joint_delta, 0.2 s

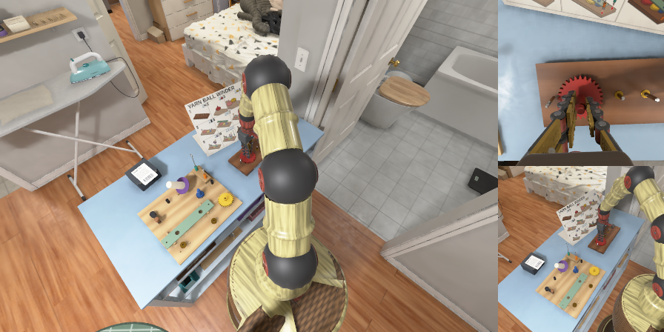R joints 33 33 29 85 0 33 -38, 537 -334 71, 0 0 -100, 8 -100 0, 17. Torso joints 347. Base. Camera 31 138 967, 41 -38 -83, -68 -73 0

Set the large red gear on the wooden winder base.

R500500500500500500500512 B500500500
